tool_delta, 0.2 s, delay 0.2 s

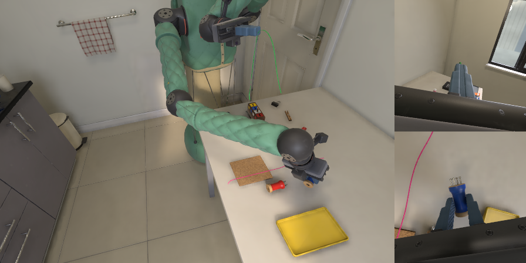R 318 585 369, 47 88 7, 63 -29 -72, 23. L 135 176 561, 51 -16 -85, -86 0 -52, 0. Camera 647, -7 68 73, 100 10 0

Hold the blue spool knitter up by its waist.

R518470452497534510477 L499500500500500500501
